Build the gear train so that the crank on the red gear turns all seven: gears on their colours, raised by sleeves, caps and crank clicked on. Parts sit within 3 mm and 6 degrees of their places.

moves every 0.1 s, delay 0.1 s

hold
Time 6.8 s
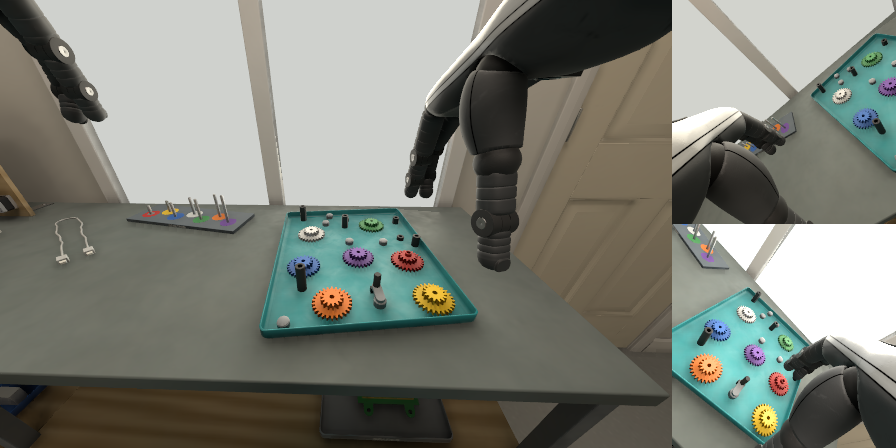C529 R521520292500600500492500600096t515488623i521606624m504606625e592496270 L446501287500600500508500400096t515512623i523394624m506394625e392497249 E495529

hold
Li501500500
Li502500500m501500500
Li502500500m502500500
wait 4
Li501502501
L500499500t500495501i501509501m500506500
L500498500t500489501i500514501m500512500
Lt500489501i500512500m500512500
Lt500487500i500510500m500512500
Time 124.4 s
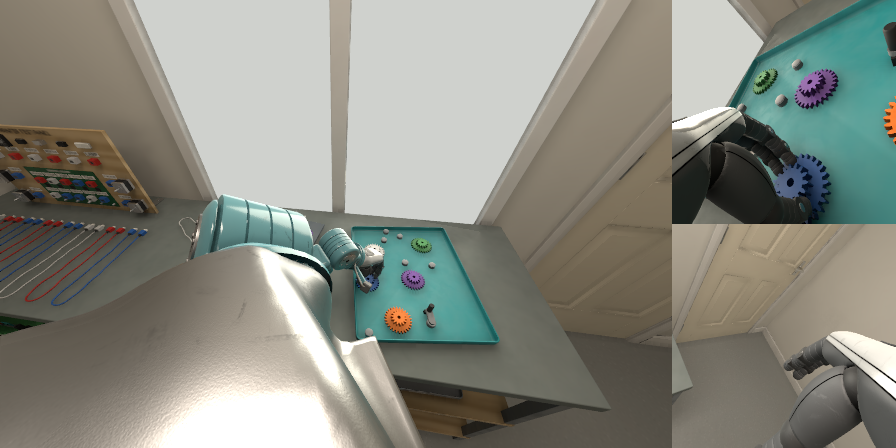C541 R605518235500600500595500532096t515488623i521606624m504606625e591510167 L526638346500600500427500431033t515477624i524429625m507429625e446607296 E571542

L498469502500499500500t501491498i499504499m499504499
L488466508500498500500
L474470518500496500500
L461479527500494500500i500505499
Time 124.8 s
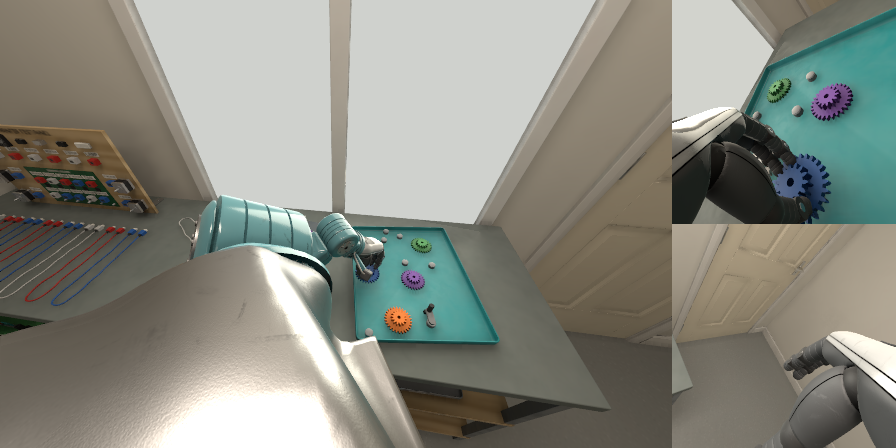C541 R605518235500600500595500532096t515488623i521606624m504606625e591510167 L524627348501600500428501430034t516477624i523428625m506428625e446606301 E571542

L454487533500493501500
L451493535500492501500t500489498i500506499m500505499
L450495535500492500500t500487498m500506499
L449496535500491500500t500486497i499507499m500507498e486490495
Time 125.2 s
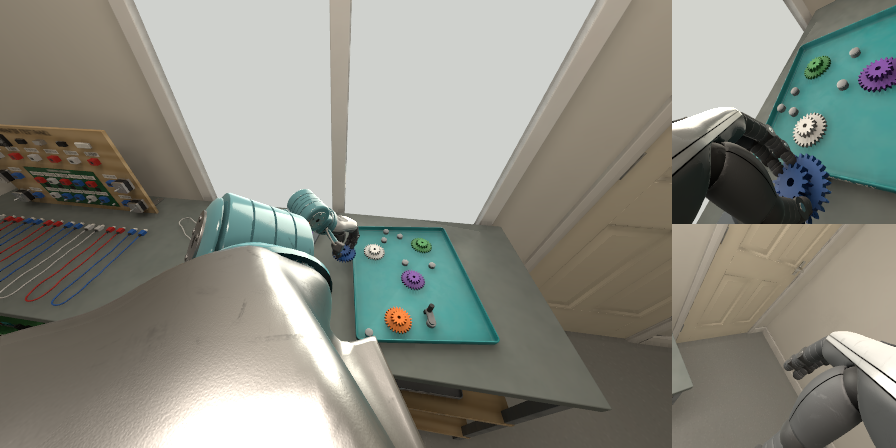C541 R605518235500600500595500532096t515488623i521606624m504606625e591510167 L506620361500600500435500424034t516477624i524428625m506428625e438600302 E571542

L449496536500491500500e489491498
L449497536500491501500t501485496i499509498m500509497
L450496536501490501500m500508498
L450496535501490501500
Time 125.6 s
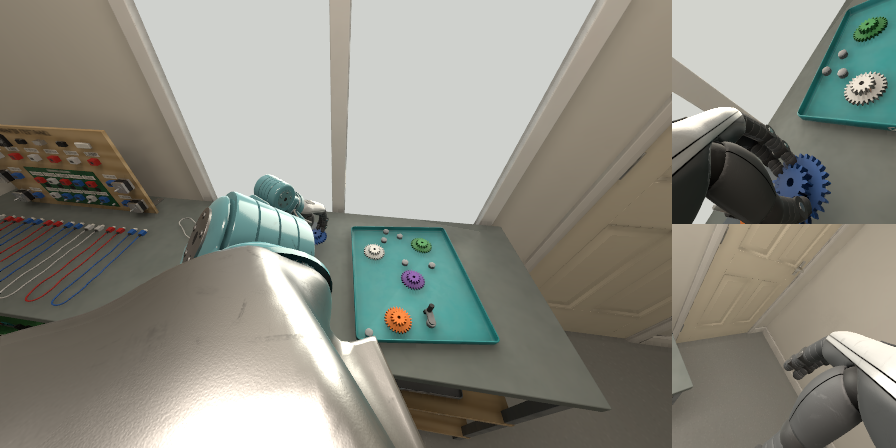C541 R605518235500600500595500532096t515488623i521606624m504606625e591510167 L484618376501600499446500416033t515476624i524428625m506429625e432595301 E571542

L450496536500491500500
L450496536500491500500
L450496536501491501500
L450496535501491501500
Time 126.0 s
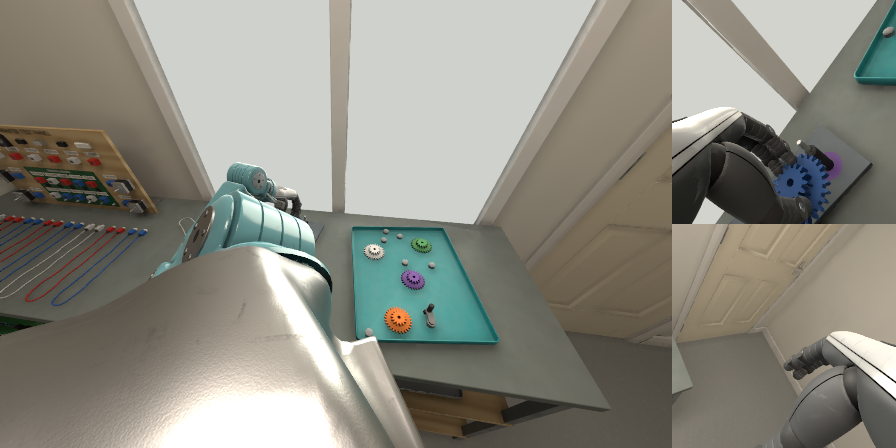C541 R605518235500600500595500532096t515488623i521606624m504606625e591510167 L460616393501600499459500409033t515477624i524429625m506429625e428589308 E571542

L449498535500492501500
L454503532500493501500
L461512528501494501500
L473517519501496501500
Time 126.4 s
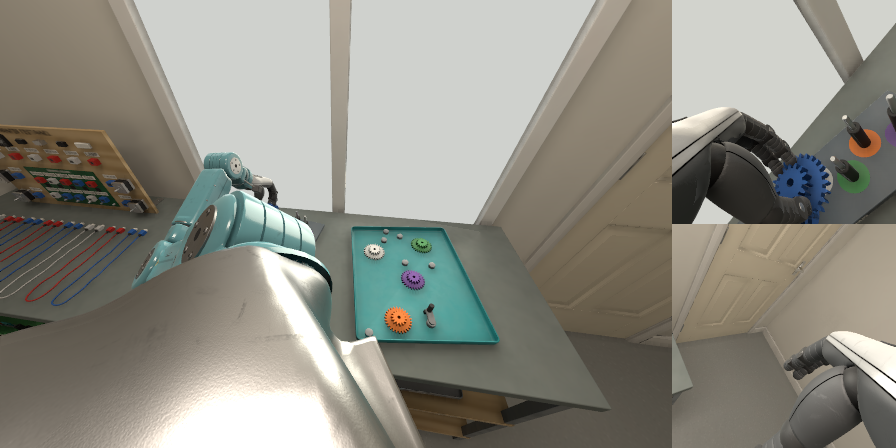C541 R605518235500600500595500532096t515488623i521606624m504606625e591510167 L440617407501600499470500405033t515477624i524429625m506429625e428584316 E571542

L487518510500498501500
L497513503500499501500
L500506500t501487497i499506499m500507498
L500502499t501489498i499505499m500505499
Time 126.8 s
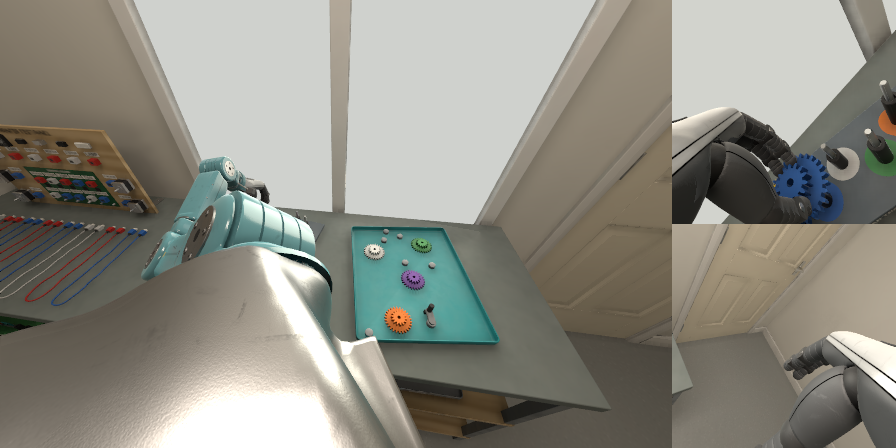C541 R605518235500600500595500532096t515488623i521606624m504606625e591510167 L435623411500600500472500404033t515477624i524429625m506429625e429584318 E571542

hold
hold
L500501500500502500500
L501503499501505500500
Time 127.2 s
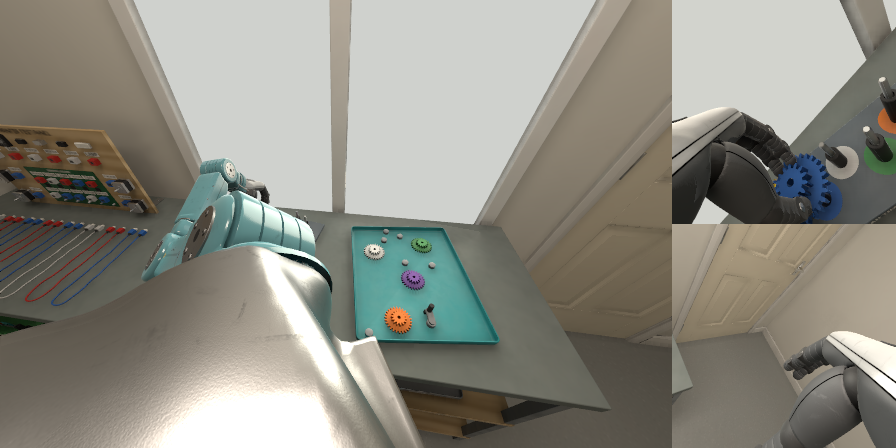C541 R605518235500600500595500532096t515488623i521606624m504606625e591510167 L435623411500600500472500404033t515477624i524429625m506429625e429585318 E571542

L501504499501506500500
L500506499
L500506500
L500506499
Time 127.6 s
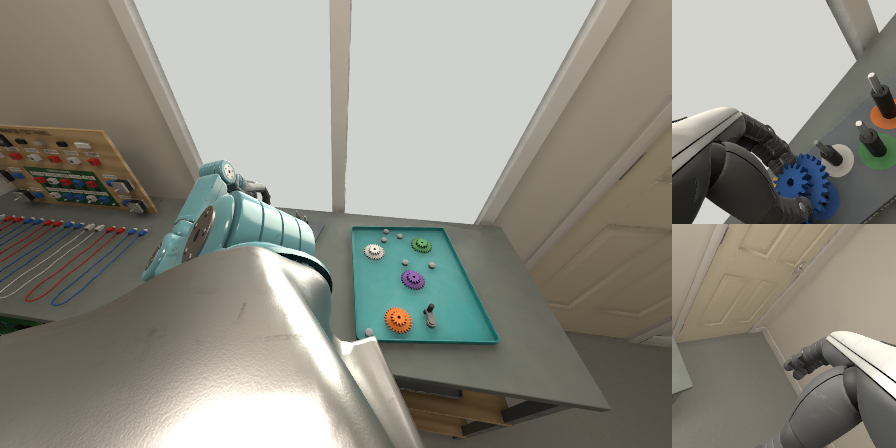C541 R605518235500600500595500532096t515488623i521606624m504606625e591510167 L435625410500600501466501406033t515477624i524429625m506429625e430585318 E571542

L500506499
L500499500
hold
hold
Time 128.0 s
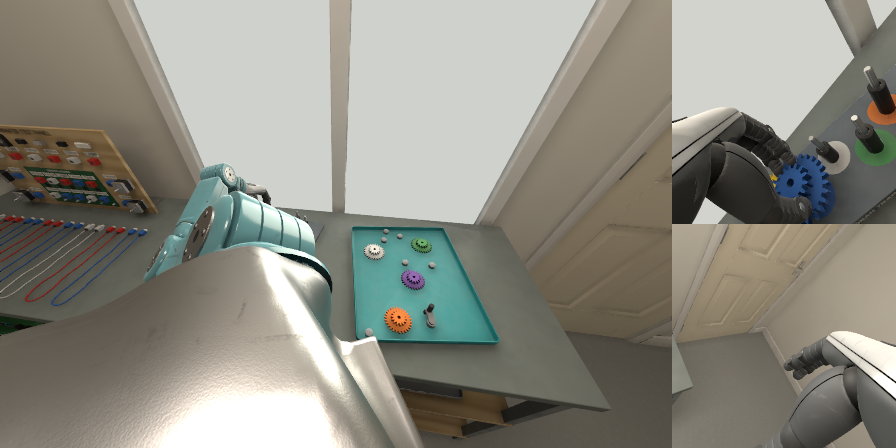C541 R605518235500600500595500532096t515488623i521606624m504606625e591510167 L435626410500600501467501406033t515477624i524429625m506429625e430585317 E571542

hold
hold
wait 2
L501503500499501500500
L501505500
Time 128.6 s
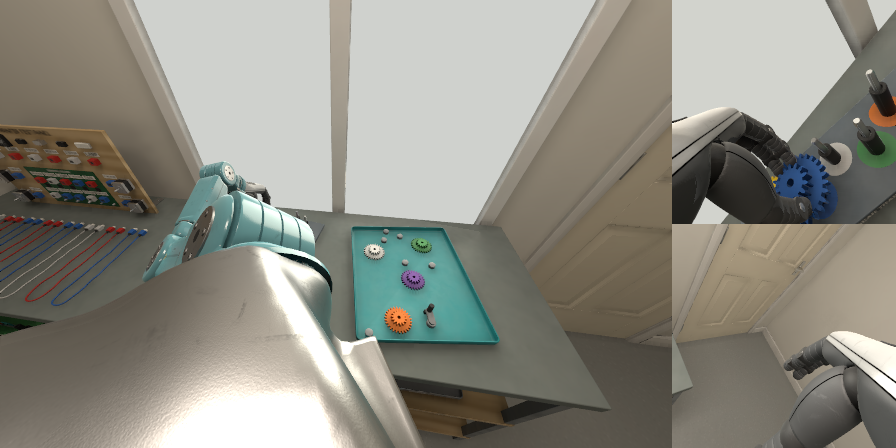C541 R605518235500600500595500532096t515488623i521606624m504606625e591510167 L435625410500600501467501406033t515477624i524429625m506429625e430585317 E571542

L500506500499500499500
L500506500
L500505500
L500505500
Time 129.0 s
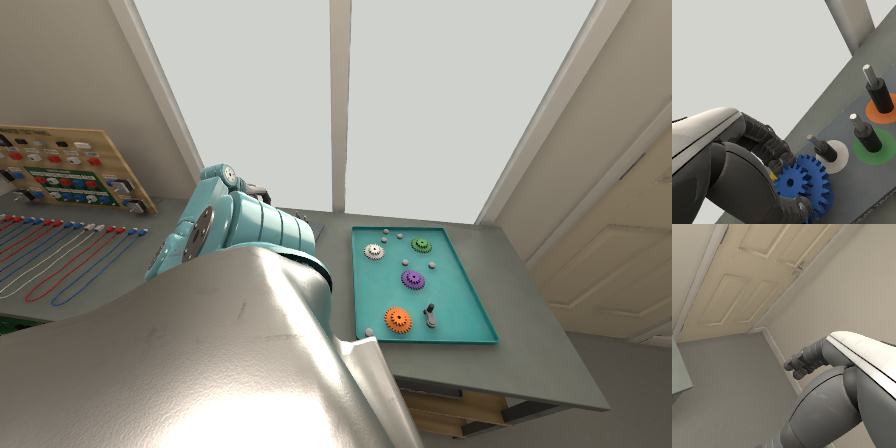C541 R605518235500600500595500532096t515488623i521606624m504606625e591510167 L435628410501600499466500406033t515477624i524429625m506429625e430585318 E571542

L500506500
L500506500
L500505500
L501504500
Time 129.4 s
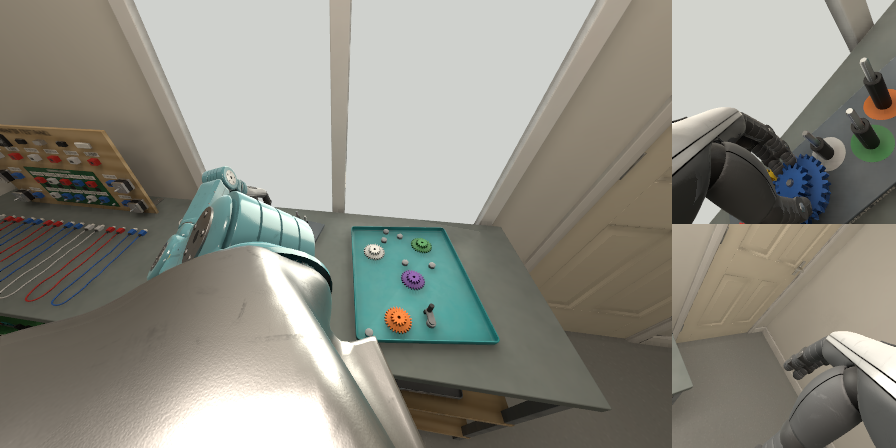C541 R605518235500600500595500532096t515488623i521606624m504606625e591510167 L435630410501600499466500406033t515477624i524429625m506429625e431586318 E571542

hold
L500501500
hold
hold
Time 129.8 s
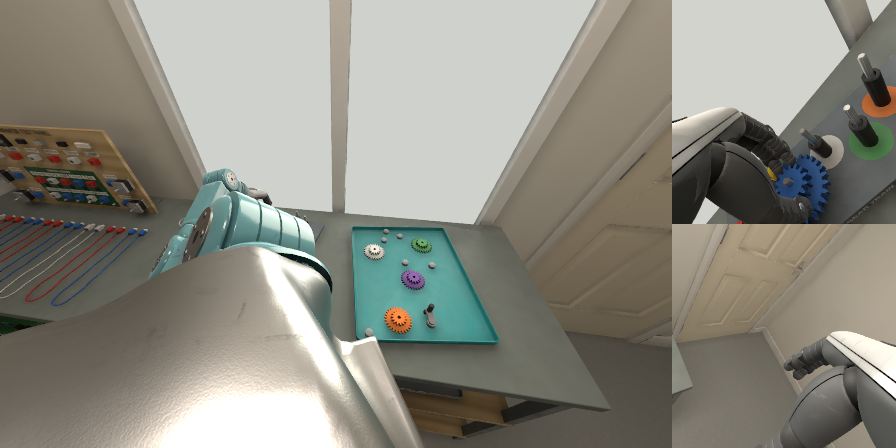C541 R605518235500600500595500532096t515488623i521606624m504606625e591510167 L435631410501600499466500406033t515477624i524429625m506429625e431586318 E571542

L501499500t500494499i500503500m500503499
Lt500499500i500501500m500501500
L500498500t500501500i500499500m500499500
Lt500501500i500498500m500498500
Lt500502500i500497500m500497500
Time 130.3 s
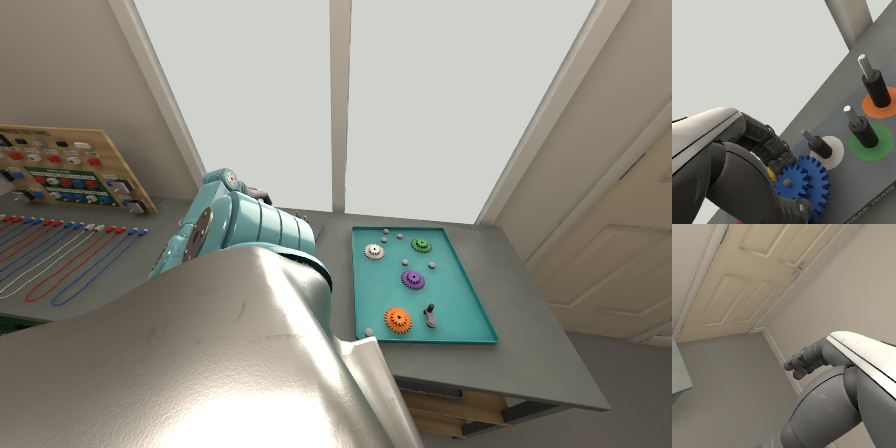C541 R605518235500600500595500532096t515488623i521606624m504606625e591510167 L435631410501600499466500406036t515479624i524428625m506428626e431586318 E571542

Lt500502500i500497500m500497500
Lt500505500i500496500m500495500
hold
hold
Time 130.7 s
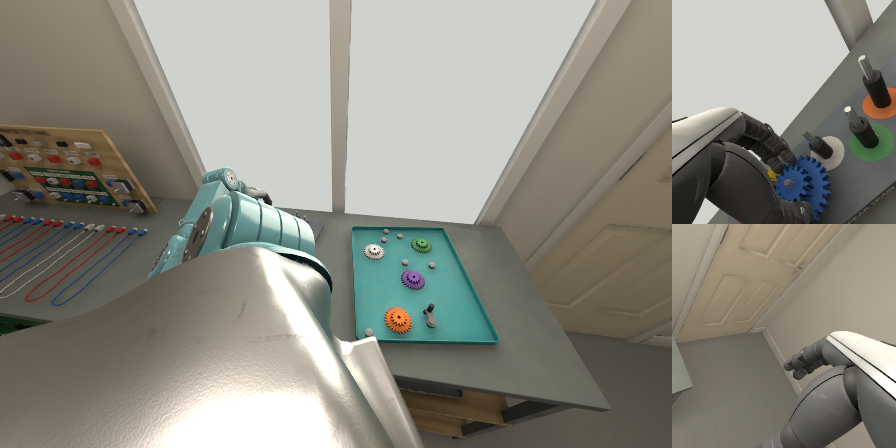C541 R605518235500600500595500532096t515488623i521606624m504606625e591510167 L435631410501600499466500406043t515482624i524424625m506423626e431586318 E571542

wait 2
L500499500
L500493500
L502485499
L511475496
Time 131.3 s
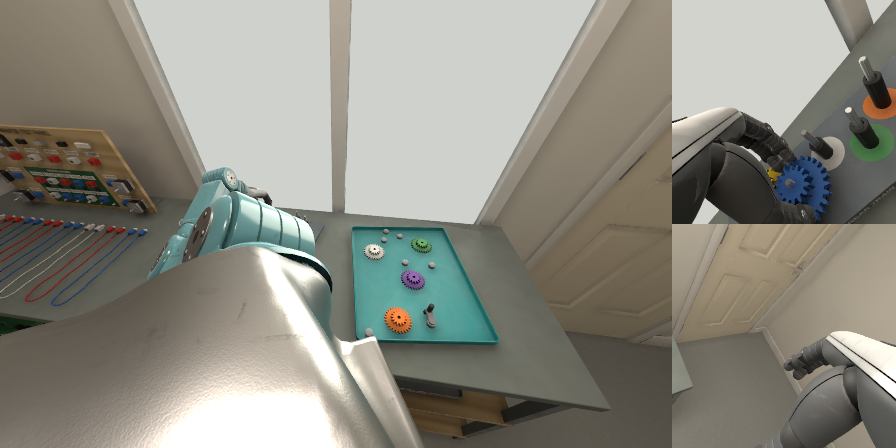C541 R605518235500600500595500532096t515488623i521606624m504606625e591510167 L435630410501600499466500406047t515484624i524423625m506422626e431586318 E571542

L522469492t500501500i500499500m500499500
L538472487500499501500
L551481482i500499500
L558491480500499500500i500499500
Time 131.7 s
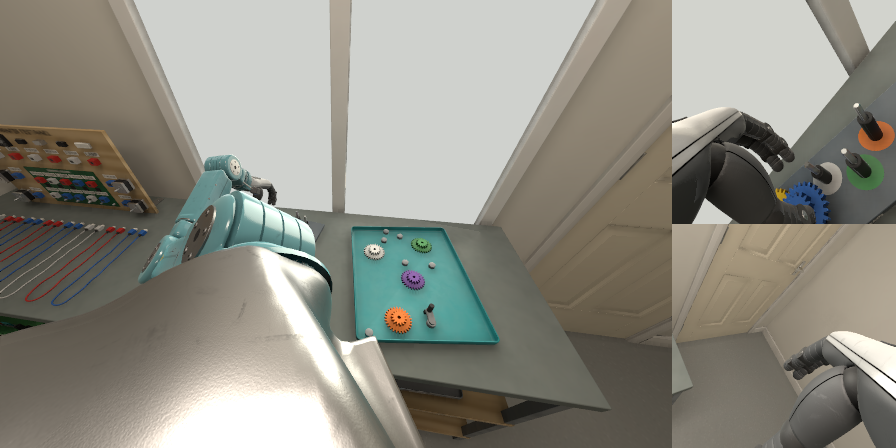C541 R605518235500600500595500532096t515488623i521606624m504606625e591510167 L447617406499600500467500406048t515484624i524422625m506421626e429586315 E571542

L559498479
L560502480
L560503480500499499500
L560503479
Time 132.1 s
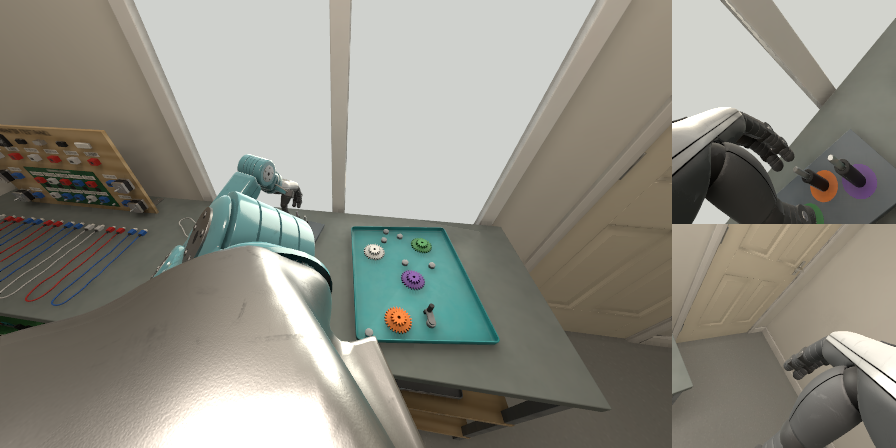C541 R605518235500600500595500532096t515488623i521606624m504606625e591510167 L469616398499600500468500405049t515485624i524421625m506421626e432590314 E571542

L560504479500499500500
L560504480
L560503480499499500500
L560503479
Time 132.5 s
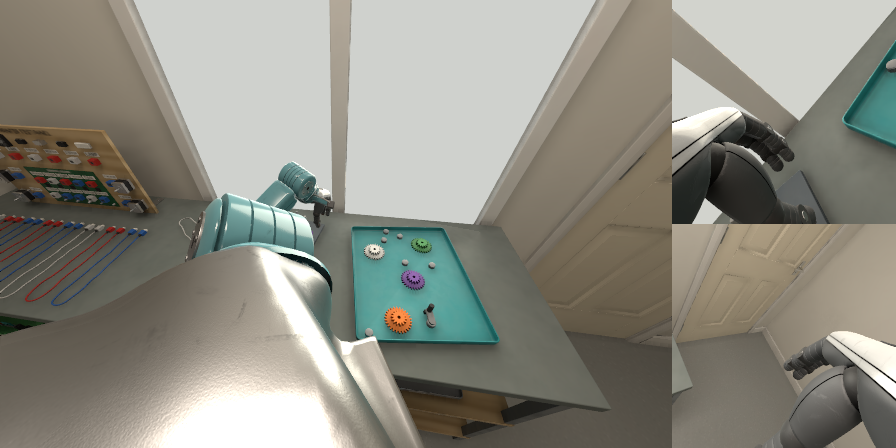C541 R605518235500600500595500532096t515488623i521606624m504606625e591510167 L494618390499600500469500405049t515485624i524421625m506421626e440595317 E571542

L559505479500499499500
L558510480
L556515481
L546524484500500500500
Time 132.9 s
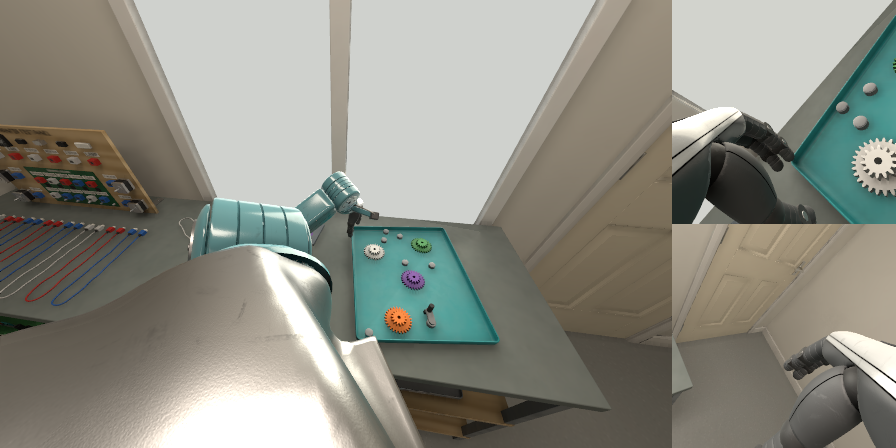C541 R605518235500600500595500532096t515488623i521606624m504606625e591510167 L520621381500600500471500404049t515485624i524421625m506421626e453599325 E571542

L534531488
L519529492
L508520497
L502511499
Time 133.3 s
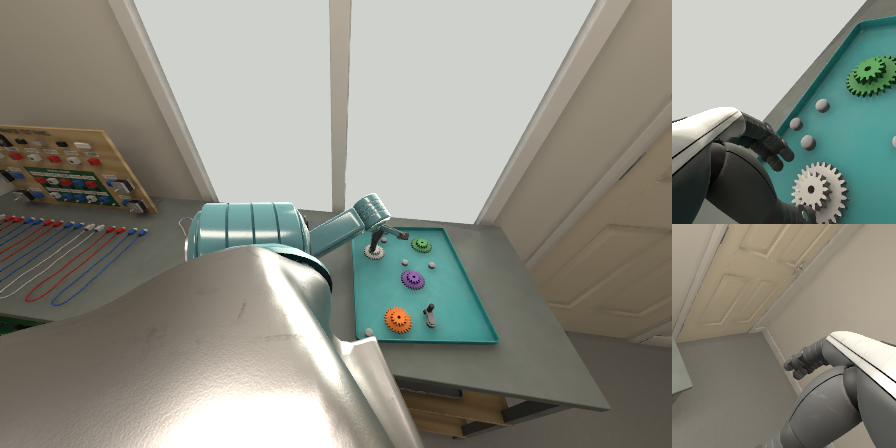C541 R605518235500600500595500532096t515488623i521606624m504606625e591510167 L535631376499600500471500404049t515485624i524421625m506421626e463604325 E571542

hold
hold
hold
L499503500500499500500
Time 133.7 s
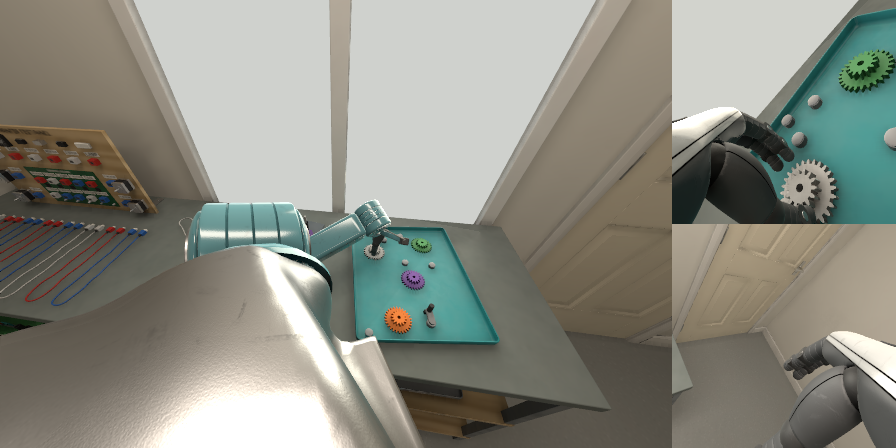C541 R605518235500600500595500532096t515488623i521606624m504606625e591510167 L535634376500600500471500404049t515485624i524421625m506421626e463604323 E571542

L499506500
L499509500
L499510500500500499500
L500507500
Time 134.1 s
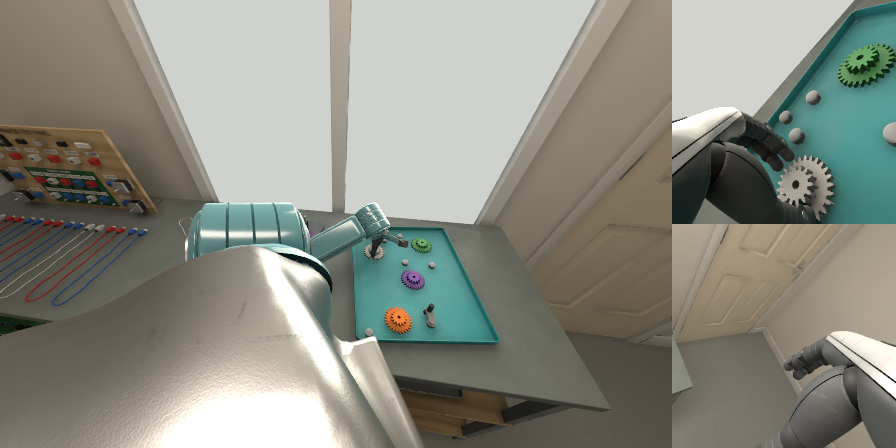C541 R605518235500600500595500532096t515488623i521606624m504606625e591510167 L535637376500600500472500404049t515485624i524421625m506421626e463605323 E571542

L500503500
hold
Lt500497500i500503500m500503500
Lt500491500i500509500m500509500
Lt500488500i500512500m500512500
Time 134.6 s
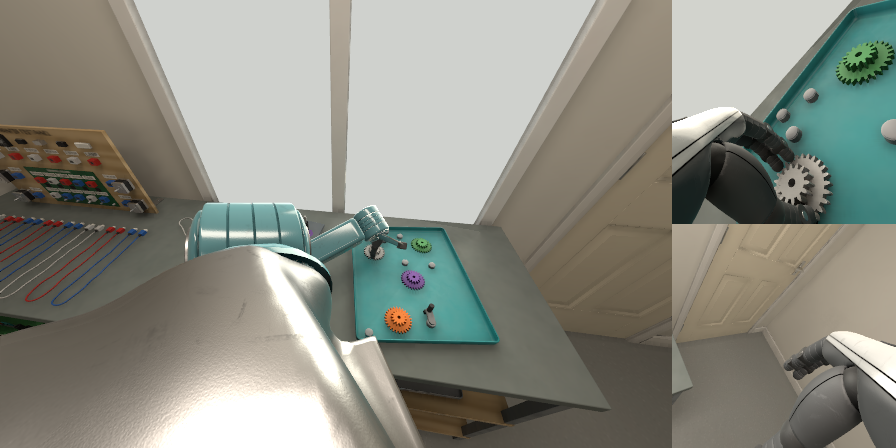C541 R605518235500600500595500532096t515488623i521606624m504606625e591510167 L535638376500600500472501404046t515483624i524423625m506422626e462605322 E571542

Lt500495500i500505500m500505500
Lt501494499i499502499m500501499
Lt502488497i499504498m500503498
Lt502484496i499507498m500506497
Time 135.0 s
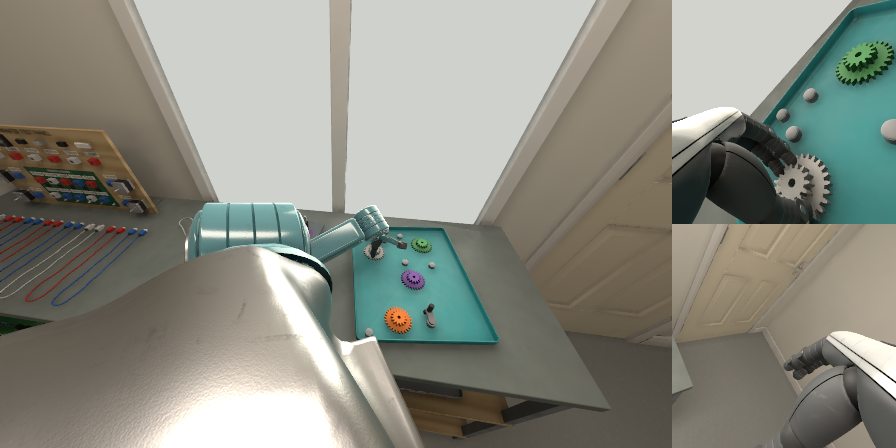C541 R605518235500600500595500532096t515488623i521606624m504606625e591510167 L535638376500600500472500404035t515478625i524428625m506429625e462605322 E571542

Lt501486497m500506498
Lt501486497i499510498m500507498
hold
hold
L499493500
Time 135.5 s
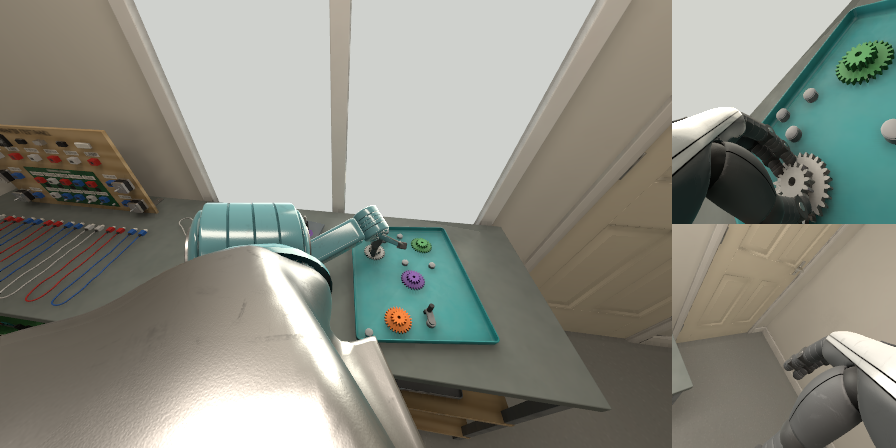C541 R605518235500600500595500532096t515488623i521606624m504606625e591510167 L535638376500600500472500404032t515476624i524429625m506430625e462605322 E571542

L497484501500499500500
L488471506500498500500
L477462510500496500500
L462463516500493501500
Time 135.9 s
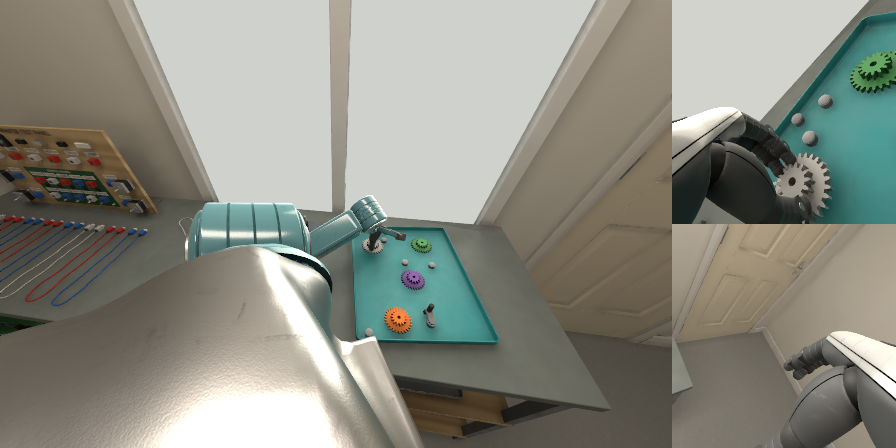C541 R605518235500600500595500532096t515488623i521606624m504606625e591510167 L530627378501600500475500403032t515476624i524429625m506431624e460603324 E571542

L451470521499491501500
L445478524499490500500
L443483525500489500500e475490495
L441487526500489501500
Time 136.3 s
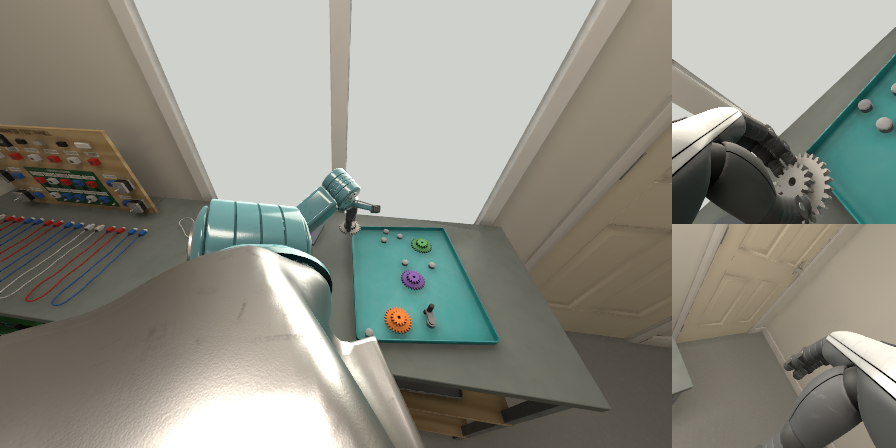C541 R605518235500600500595500532096t515488623i521606624m504606625e591510167 L511618386501600499487499401032t515476624i524429625m506431624e453600324 E571542

L440488526500488501500
L440490526500488501500
L441490525501488501500
L441490525501488501500
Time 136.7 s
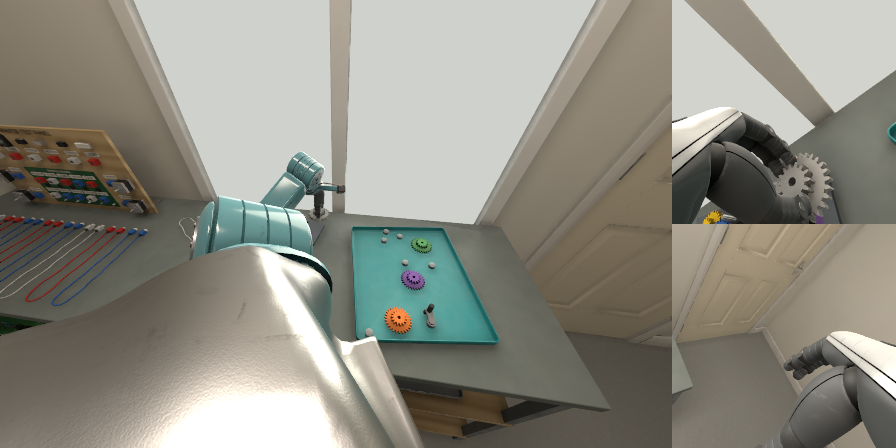C541 R605518235500600500595500532096t515488623i521606624m504606625e591510167 L485613397500600499503499400032t515476624i524429625m506431624e445596322 E571542

L440491525500488500500
L440495526500488500500
L443501525500489501500
L452514521501492501500
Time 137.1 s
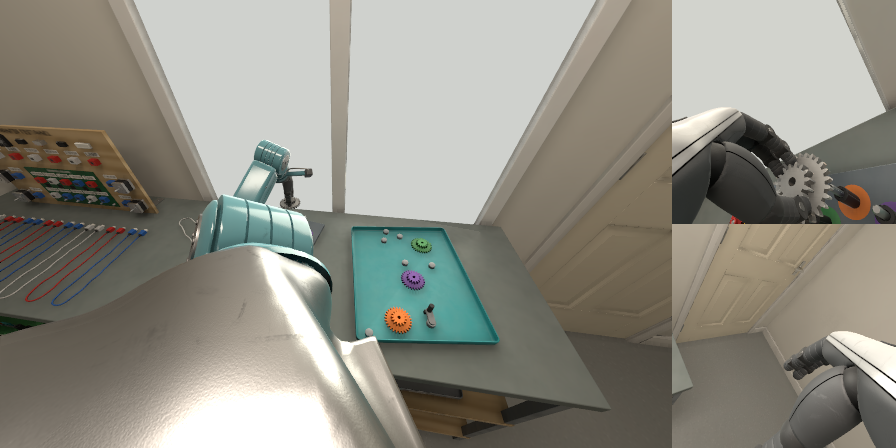C541 R605518235500600500595500532096t515488623i521606624m504606625e591510167 L457610409501600499523499403032t515476624i524429625m506431624e440592323 E571542

L464525516501494501500
L480527509e498502495
L493521503
L499512500
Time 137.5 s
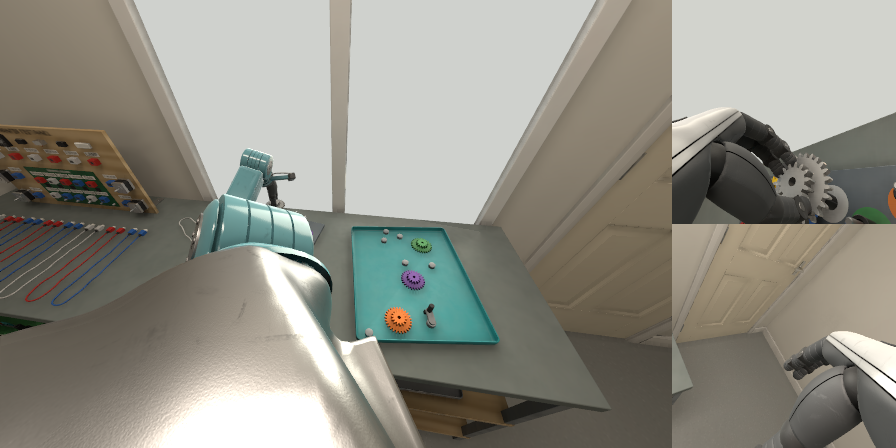C541 R605518235500600500595500532096t515488623i521606624m504606625e591510167 L447619413500600499528499404032t515476624i524429625m506431624e440592322 E571542

L501504500500499500500
hold
Lt500486496m500505499
L501500500500501500500
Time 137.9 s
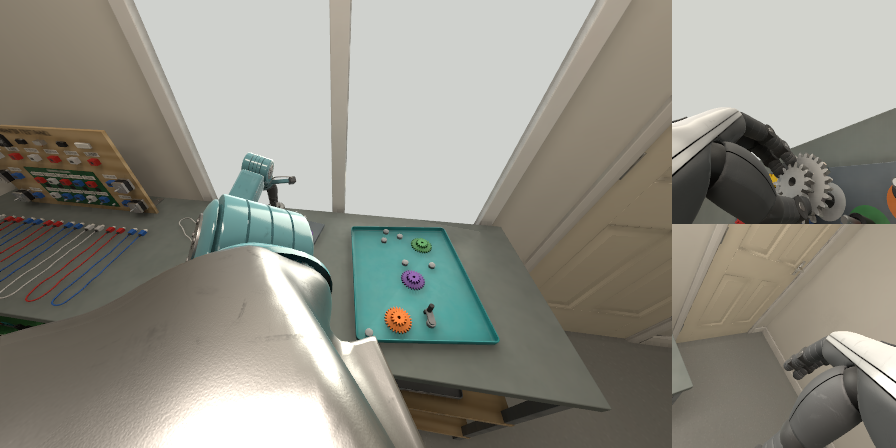C541 R605518235500600500595500532096t515488623i521606624m504606625e591510167 L447621413500600499529499404032t515476624i524429625m506431624e440593321 E571542

L500502500501506500500
L500505499501511501500
L499506499500509500500
L500506500
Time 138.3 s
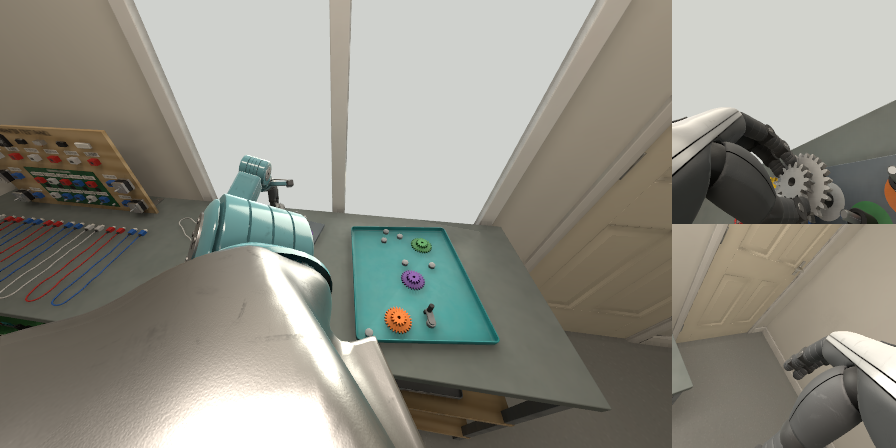C541 R605518235500600500595500532096t515488623i521606624m504606625e591510167 L447622413499600500519500402032t514476624i524429625m507430625e439593320 E571542

L501506500
L501506500
L500505500
L500505500
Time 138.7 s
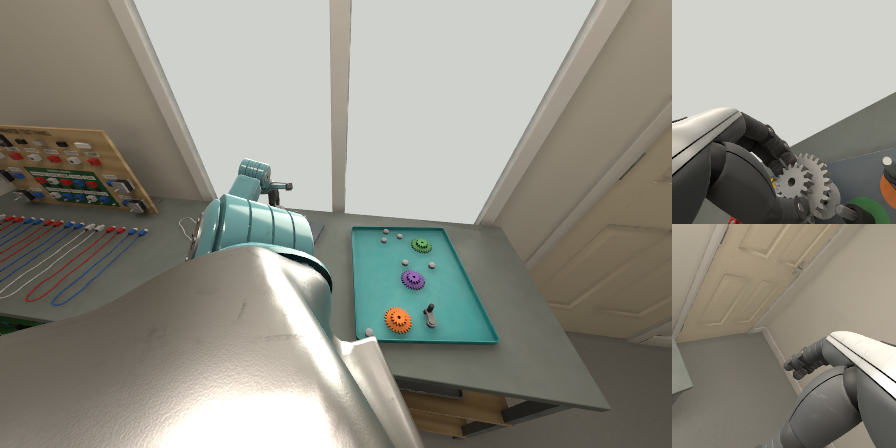C541 R605518235500600500595500532096t515488623i521606624m504606625e591510167 L447624413500600500517500402032t514476624i524429625m507430625e439593320 E571542

L500506500
L501506500
L501505500
L500505500
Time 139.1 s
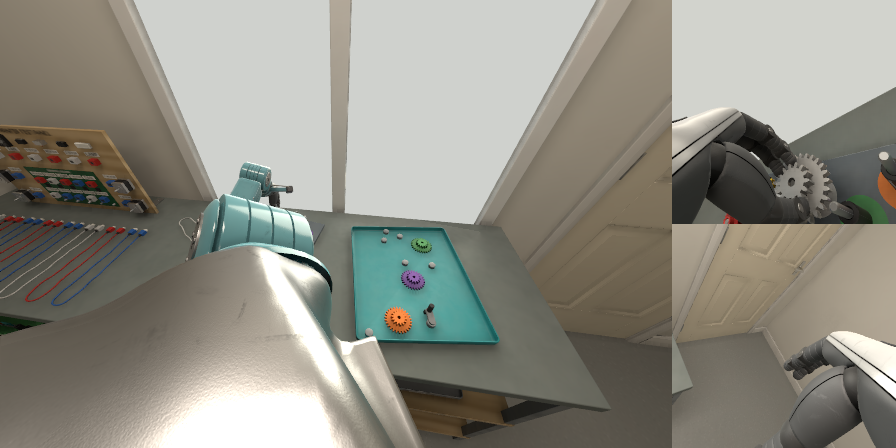C541 R605518235500600500595500532096t515488623i521606624m504606625e591510167 L447627413500600500518500402032t514476624i524429625m507430625e439594319 E571542

L500506500
L500506500t503486497
L500500500
hold
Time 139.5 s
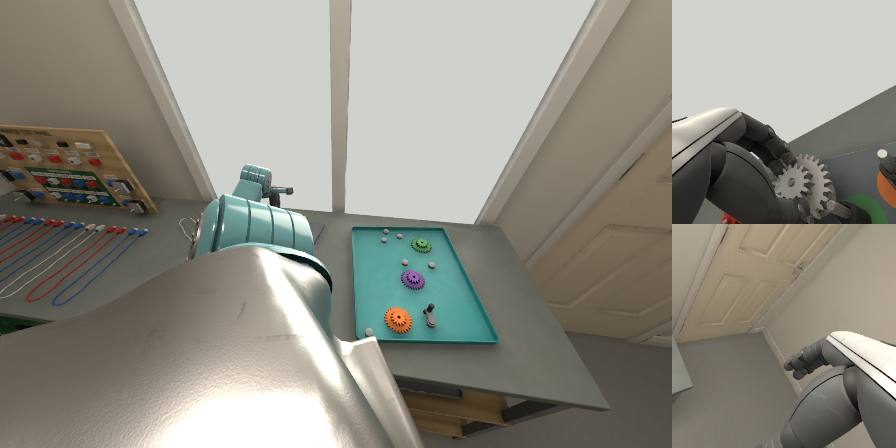C541 R605518235500600500595500532096t515488623i521606624m504606625e591510167 L447628413500600500517500402031t514476624i524429625m507431625e440594319 E571542

hold
hold
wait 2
L501501499500498500500
L501502499500496500500
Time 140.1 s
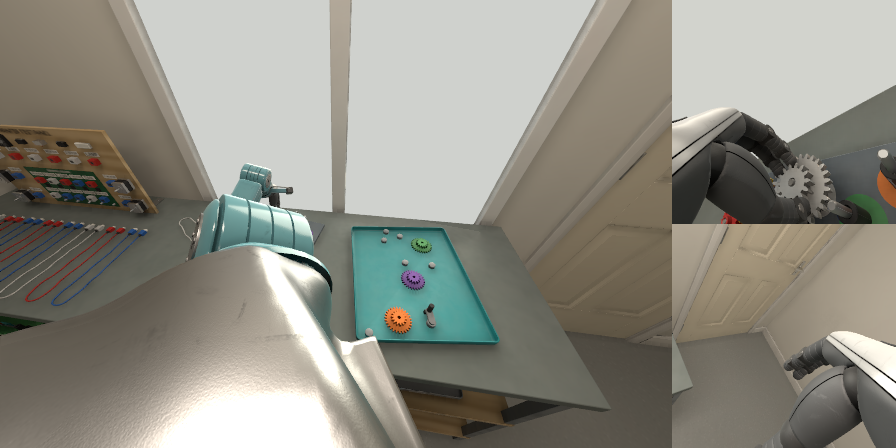C541 R605518235500600500595500532096t515488623i521606624m504606625e591510167 L447628413500600500517500402032t514476624i524429625m507431625e439594319 E571542

L501502499500494500500
L501501500500493500500
L501501500500493500500
L501501500500494500500
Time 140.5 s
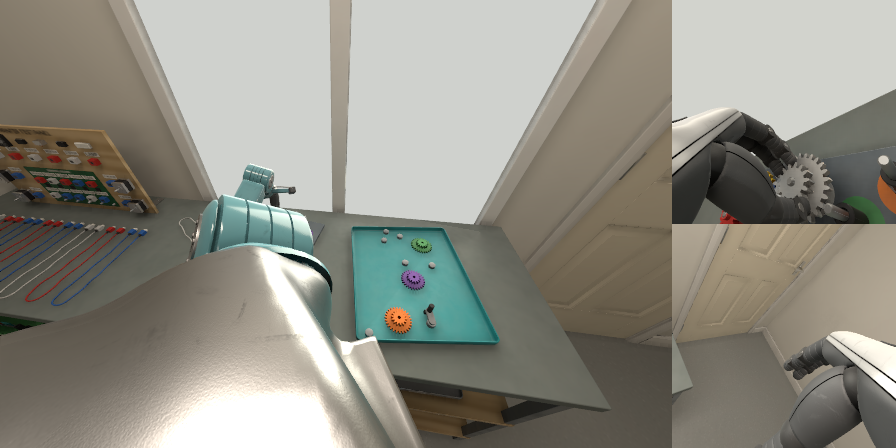C541 R605518235500600500595500532096t515488623i521606624m504606625e591510167 L447628413500600500525500403031t514476624i524429625m507430625e441595319 E571542

L501501500500500500500
L500501500500506500500
L500500500500509500500
L500500500500509500500
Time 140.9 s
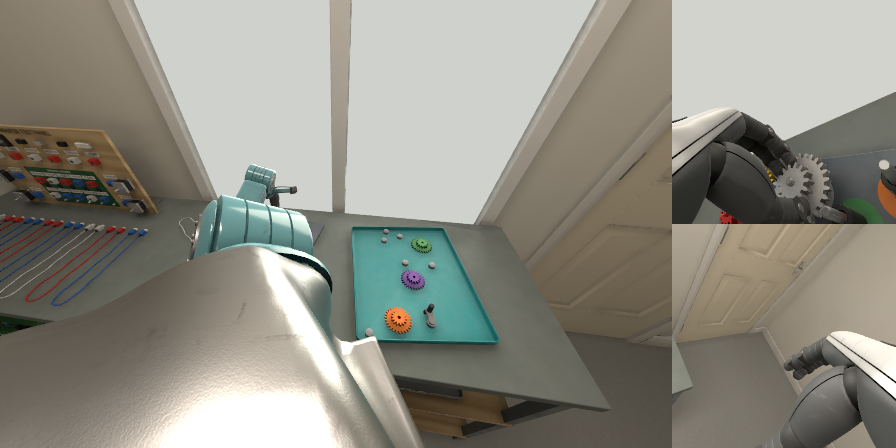C541 R605518235500600500595500532096t515488623i521606624m504606625e591510167 L447628413500600500526500403031t514476624i524429625m507430625e441595319 E571542

L501500500500509500500
L500500500500510500500
L500501500500510500500
L500501500501509500500
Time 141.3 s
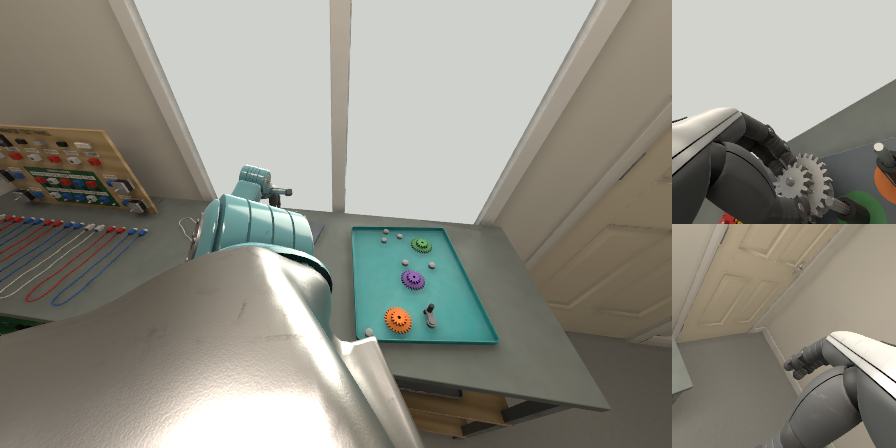C541 R605518235500600500595500532096t515488623i521606624m504606625e591510167 L447629413500600500510500401031t515476624i524429625m507431625e438593318 E571542

hold
L501500500500502500500
hold
hold
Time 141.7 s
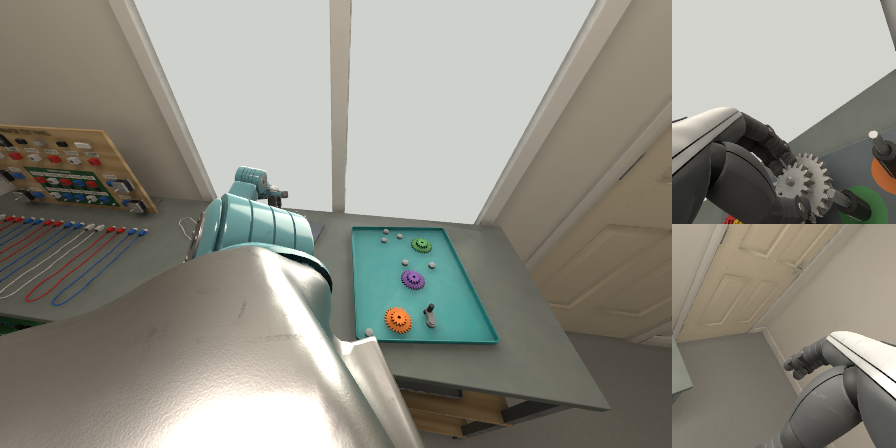C541 R605518235500600500595500532096t515488623i521606624m504606625e591510167 L447629413500600501504501400031t515476624i524429625m507431625e438593318 E571542

hold
L500501500499500499500
L500502500
hold
